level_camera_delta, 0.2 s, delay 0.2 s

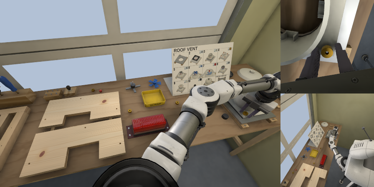R 568 544 367, 0 100 0, 55 0 -84, 31. Base. Camera 604, 0 73 68, 100 0 0

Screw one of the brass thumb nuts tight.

R500498501499392500500 B500500500
